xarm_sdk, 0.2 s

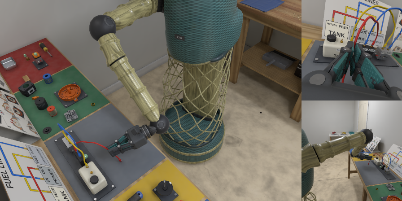R 887 69 107, 84 -50 -20, -51 -86 0, 5. Camera 1273 617 1039, -55 -44 -71, -56 82 -8
arm.set_servo_cartesian([887.2, 69.2, 106.7, 179.3, -78.7, -30.1])
arm.set_gripper_position(36)

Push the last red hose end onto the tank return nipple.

arm.set_servo_cartesian([885.6, 70.3, 105.5, 179.2, -78.9, -30.3])
arm.set_gripper_position(47)
